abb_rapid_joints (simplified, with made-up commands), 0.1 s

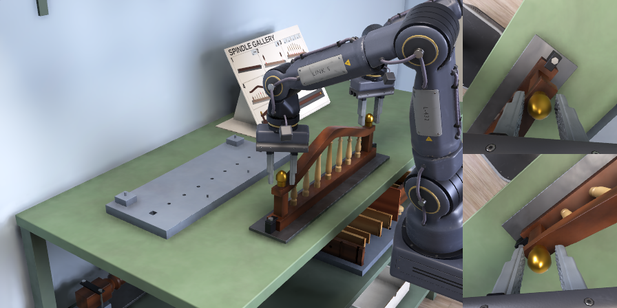R joints -16 14 9 111 -23 66 -110, 370 -125 130, 0 0 -100, 55 83 0, 36. L joints -9 4 -18 109 -20 65 121, 369 315 129, 0 0 -100, 85 53 0, 36. Torso joints 465. Base. Camera -262 1312 725, 56 -72 -42, -79 -61 -1
T_ROB_R: MoveAbsJ [-15.9,13.9,9.2,111.1,-22.6,65.6,-110.3], v10, fine, tool0;
T_ROB_R: g_MoveTo 35.6;
T_ROB_L: MoveAbsJ [-8.9,4.3,-17.6,109.0,-20.4,65.3,121.5], v10, fine, tool0;
T_ROB_L: g_MoveTo 35.5;
Set_torso [464.9];
Set_base [0.0,0.0,0.0];

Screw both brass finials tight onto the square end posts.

T_ROB_R: MoveAbsJ [-13.9,14.1,11.3,111.0,-23.0,65.8,-125.6], v100, fine, tool0;
T_ROB_R: g_MoveTo 23.3;
T_ROB_L: MoveAbsJ [-9.4,4.3,-18.2,109.0,-20.3,65.3,137.1], v30, fine, tool0;
T_ROB_L: g_MoveTo 20.5;
Set_base [-0.2,-0.1,0.0];
